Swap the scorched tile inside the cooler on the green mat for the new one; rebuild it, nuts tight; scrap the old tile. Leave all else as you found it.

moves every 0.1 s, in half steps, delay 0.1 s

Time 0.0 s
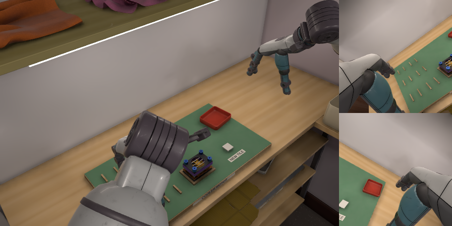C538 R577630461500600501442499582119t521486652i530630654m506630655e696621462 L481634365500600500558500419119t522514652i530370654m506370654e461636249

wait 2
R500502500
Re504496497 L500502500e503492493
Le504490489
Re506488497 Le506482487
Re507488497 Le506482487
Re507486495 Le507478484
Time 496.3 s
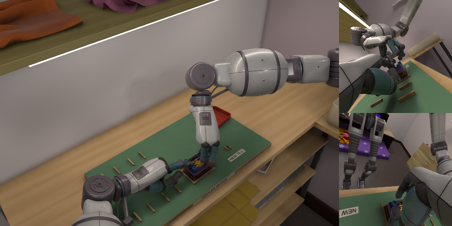C538 R526675419500600500500500400011t524536633i526580636m509554592e631618453 L496687405547579539439561449000t544404617i540364649m507450580e475648266

hold
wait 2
Rt500503501i500496500
Rt500504501i501495500
Ri501495500
Rt500503500i501494500
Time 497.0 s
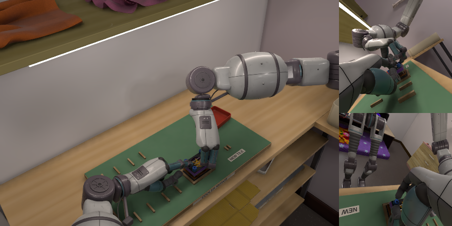C538 R526677418500600500500500400007t524538633i526577636m509554592e631619453 L496687405547579539439561449000t544404617i540364649m507450580e475648266

Rt500503500i500495500
Ri500495500
Rt500503499i500500499
Ri501496498
Rt501509495i502490494m500500497
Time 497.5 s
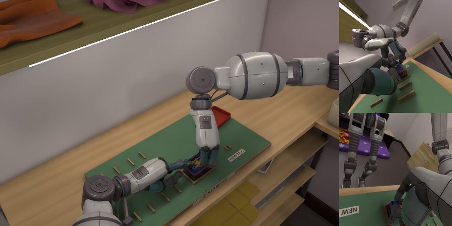C538 R526677418500600501500501400001t524542634i527573636m509554592e631619453 L496687405547579539439561449000t544404617i540364649m507450580e475648266

Rt502514492i503483491m500499496
Rt502516491i503482490
Rt502516492i504482490m500500496
Rm500500496 Li498524506
R501502504m500500496
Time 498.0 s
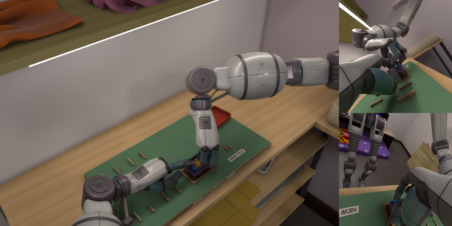C538 R526677418500600500500500400000t524544632i528571635m509554587e631619453 L496687405547579539439561449000t544404617i540364649m507450580e475648266

Rm500500496
R499502504500502500500
R499502504500520500500m500500496
R499502506502540500500e540500505
R499502506502552500500
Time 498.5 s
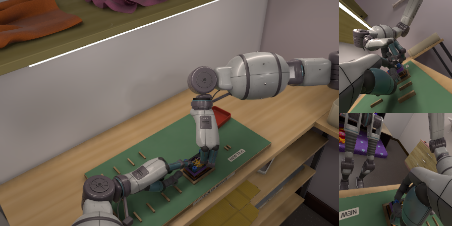C538 R526677418500600500492500400000t523544632i527571636m509554582e633620453 L496687405547579539439561449000t544404617i540364649m507450580e475648266

R500502508500554500500t504516492m500501498
R500502508498556500500 Li498523506
R500502508500552502500e556500503
R499502506500536502500t506516492m500502499e537496503
hold
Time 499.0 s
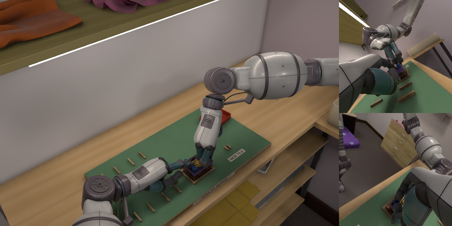C538 R526677419500600501450501413000t521544632i527571636m509555579e645620453 L496687405547579539439561449000t544404617i540364649m507450580e475648266

hold
hold
R499504506500522500500
R500504508500542500500
R502504508500554500500
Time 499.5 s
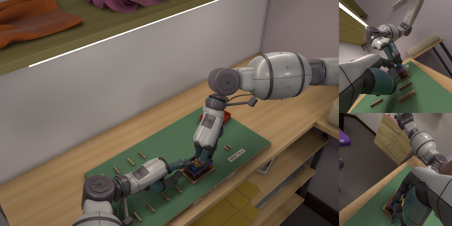C538 R526677419500600501440501420000t521544632i527571636m509556578e648620454 L496687405547579539439561449000t544404617i540364650m507450580e475648266

R502504508500556500500
R503504506500556500500
R503502506500552502500
R505502505498536502500t509516492
hold
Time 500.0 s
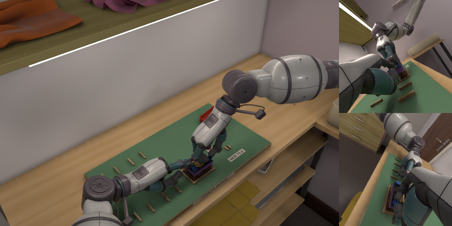C538 R526677420500600501412501453000t519544632i527570636m509556578e658620453 L496687405547579539439561449000t544404617i540364649m507450580e475648266

hold
hold
R503504506500522500500
R505504505500542500500
R507504505500554500500e525512491
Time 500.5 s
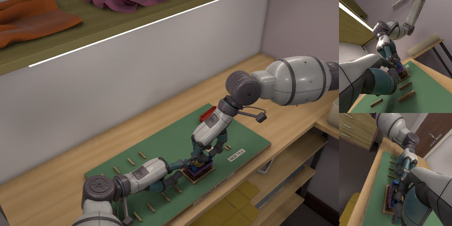C538 R526677420500600501407500464000t520544632i527570635m509556578e660621452 L496687405547579539439561449000t544404617i540364649m507450580e475648266

R507502503500556500500
R506502501500556500500
R506502499500552502500 Li498524507
R506502497500536502500
Rt510515492
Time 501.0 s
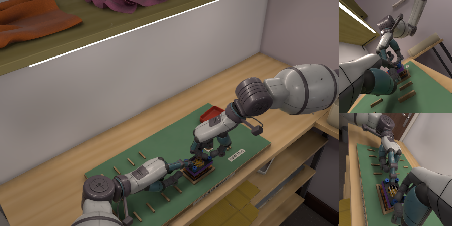C538 R527677421500600500400500508000t520545632i527569635m509556578e664626449 L496687405547579539439561449000t544404617i540364650m507450580e475648266

Li498523506
Li498522506
R503502495500500500500
Rt506508497i502492496
Rt499500500i500499500
Rt500499500i500501500 Li498522505
hold
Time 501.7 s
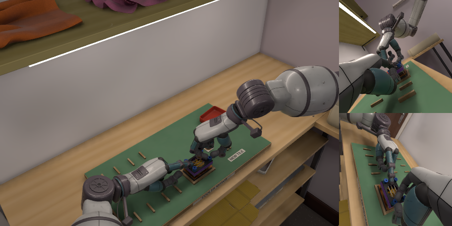C538 R527676421500600501401500511000t519546632i527570636m509556578e664627449 L496687405547579539439561449000t544404617i541364650m507450580e475648266

Rt502498500i500500499
Rt501498500i500500499 Li498523505
Rt501494500i499504499m500500501
Rt503489502i499509499m500499506
Rt503492500i499510499m500499507
